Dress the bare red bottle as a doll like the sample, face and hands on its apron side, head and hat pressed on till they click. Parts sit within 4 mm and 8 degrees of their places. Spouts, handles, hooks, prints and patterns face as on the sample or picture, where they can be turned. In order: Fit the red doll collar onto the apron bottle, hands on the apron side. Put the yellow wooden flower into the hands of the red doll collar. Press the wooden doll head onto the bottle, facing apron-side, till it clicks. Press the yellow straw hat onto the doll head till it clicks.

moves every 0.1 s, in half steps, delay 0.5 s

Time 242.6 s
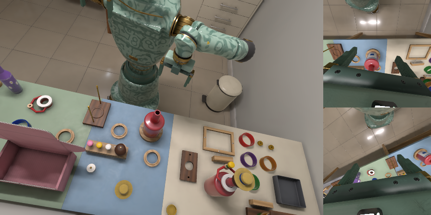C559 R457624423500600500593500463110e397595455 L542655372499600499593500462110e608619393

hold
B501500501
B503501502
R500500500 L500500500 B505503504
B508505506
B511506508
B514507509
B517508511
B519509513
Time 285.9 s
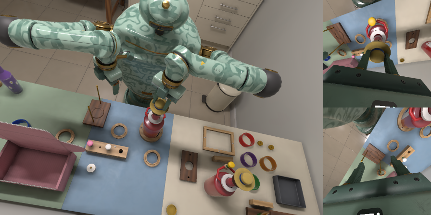C559 R477658357500600500566500425076e405614367 L527652336488598484580500440044e605603338

L502472500
L516454504
L536444504
L566456505
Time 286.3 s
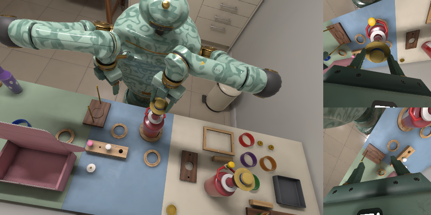C559 R477658357500600501566500425076e405614367 L527652337489598484580500440062e605602338

L588476505e581518532
L588502501
L579520498
L559522498
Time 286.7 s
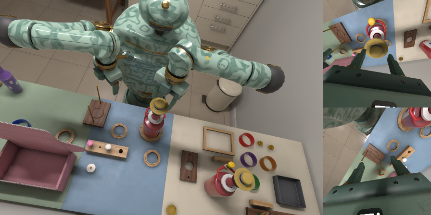C559 R476658357500600500566500425076e405614367 L530643337488598484580500440062e608599343

L538516498
L518508500
hold
hold
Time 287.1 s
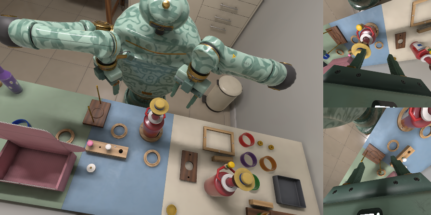C559 R477658357500600500566500425076e405614367 L549642337488598484580500440062e625605349

hold
hold
hold
hold
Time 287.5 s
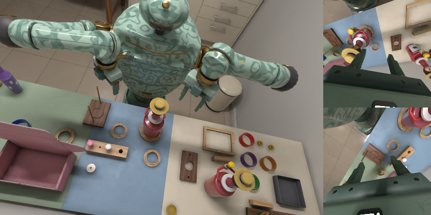C559 R477658357500600500566500425076e405614367 L554644336488598484580500440062e630608351

hold
hold
hold
hold
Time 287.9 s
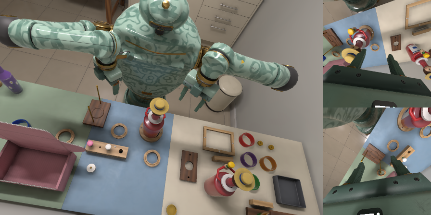C559 R477658357500600500566500425076e405614367 L554644336489598484580499441062e630608351

hold
hold
hold
hold
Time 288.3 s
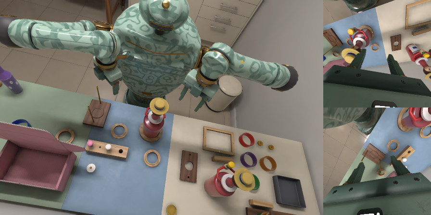C559 R477658357500600500566500425076e405614367 L554644336489598484580499441062e630607351

done
